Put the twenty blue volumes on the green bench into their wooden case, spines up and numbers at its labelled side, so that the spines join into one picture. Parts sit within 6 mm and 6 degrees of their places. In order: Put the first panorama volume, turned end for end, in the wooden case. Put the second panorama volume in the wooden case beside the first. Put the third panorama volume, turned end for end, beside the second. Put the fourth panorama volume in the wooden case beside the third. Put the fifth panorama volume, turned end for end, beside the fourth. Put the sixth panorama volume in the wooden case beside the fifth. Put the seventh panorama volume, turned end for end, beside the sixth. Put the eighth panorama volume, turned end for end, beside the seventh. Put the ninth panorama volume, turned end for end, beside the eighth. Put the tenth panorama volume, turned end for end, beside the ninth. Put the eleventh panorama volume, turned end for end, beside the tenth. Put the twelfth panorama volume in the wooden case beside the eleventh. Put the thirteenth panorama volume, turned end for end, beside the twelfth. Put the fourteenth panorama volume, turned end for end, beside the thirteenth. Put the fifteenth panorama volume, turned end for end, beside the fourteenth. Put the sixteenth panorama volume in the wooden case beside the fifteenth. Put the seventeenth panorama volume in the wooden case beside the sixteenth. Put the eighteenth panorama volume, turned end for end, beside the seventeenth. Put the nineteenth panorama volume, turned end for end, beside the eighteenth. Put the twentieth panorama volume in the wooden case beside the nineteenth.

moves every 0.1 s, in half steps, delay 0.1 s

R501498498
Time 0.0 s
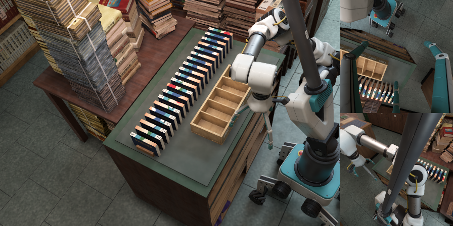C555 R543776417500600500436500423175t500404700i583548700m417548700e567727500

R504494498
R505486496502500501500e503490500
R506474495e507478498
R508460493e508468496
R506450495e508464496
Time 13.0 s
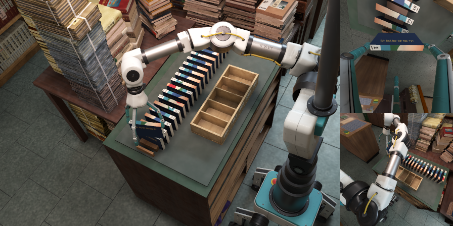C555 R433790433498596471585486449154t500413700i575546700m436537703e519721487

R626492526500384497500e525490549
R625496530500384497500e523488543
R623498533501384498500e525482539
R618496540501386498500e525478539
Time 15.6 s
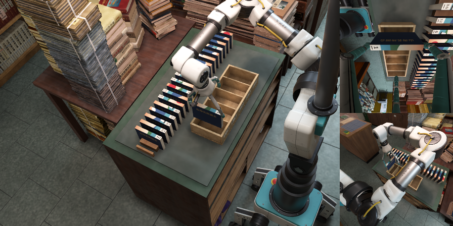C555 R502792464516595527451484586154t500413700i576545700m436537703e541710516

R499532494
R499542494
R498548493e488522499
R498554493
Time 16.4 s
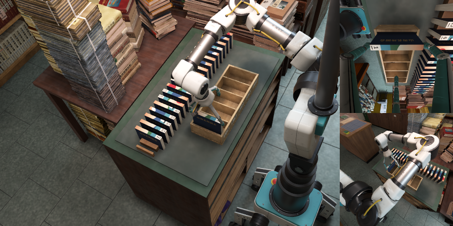C555 R501810463516595527451484586154t500413700i576545700m436537703e537719515

R500552497495500504500
R501536496
R500522497499500502500
hold
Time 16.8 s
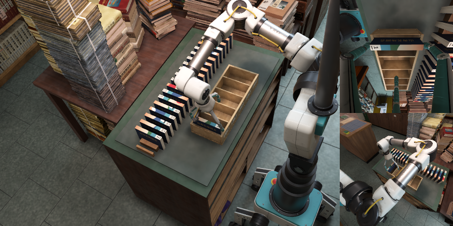C555 R501819463515596524451486586154t500413700i576545700m436537703e536724516

hold
hold
R501498498
hold
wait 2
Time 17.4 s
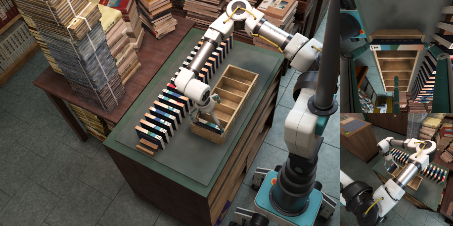C555 R501820463515596525451485586154t500413700i576545700m436537703e536724516

Rt500504501i496495502
R501500496501500498500t500500499i500500501
Rt500499500i501500500m499501500
Rt500498500i501500500m498501500
R501492498t500498501i501500500m497502500
R501482498500502500500t500497500i502501500m497502500
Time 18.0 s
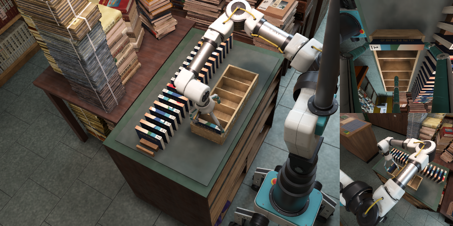C555 R501820462515596525451485586158t500410699i578546700m434538703e536725516

R498462496500506500500t500492499i507504498m487507498
R494450495500514500500t500488496i512506495m481511495e507472498
R483454489500532500500t500485493i515508491m478512490
R469468484500554500500t500488493m484509491
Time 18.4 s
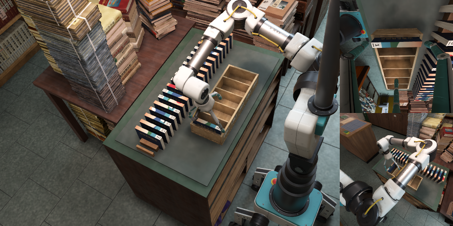C555 R500814462516596524456485589175t500399697i588551696m418548700e536721515

R454486475500580500500i505502496
R440494470500598500500i501500499
R429498464500610500500m498501499
R423498462500614500500e473520472
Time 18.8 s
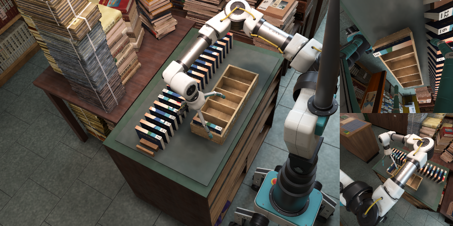C555 R492811458526596513503485599175t500390691i595555691m406554692e532724511

R416498459502616501500e475518471
R411498458502616501500
R406498459500616503500
R401498462500616503500
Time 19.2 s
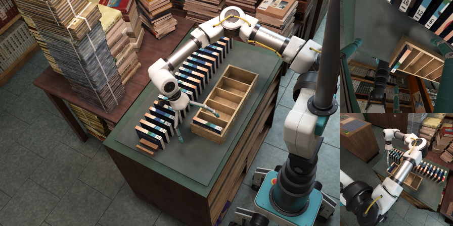C555 R477811449529595493567485572175t500390691i595555691m405555692e527727505

R395498466500616503500
R391498468499618502500
R388498472499618502500
R385500476499618502500
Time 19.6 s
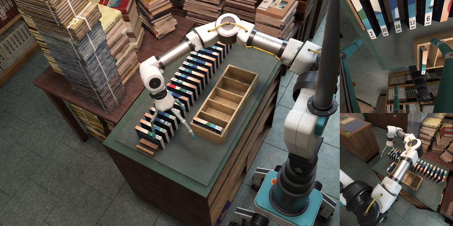C555 R457811443517596476598485510175t500390691i595555691m405555692e523731501

R383500482502616501500e479502459
R384498487502614501500
R392498493500606503500
R405504496500594503500
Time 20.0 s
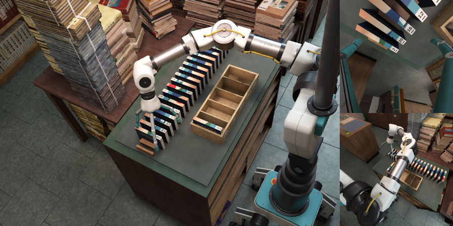C555 R435811440498596471581485443175t500390691i595555691m405555692e519731493

R430514500500570503500
R454522498502548501500
R478524499
R491518498499510502500
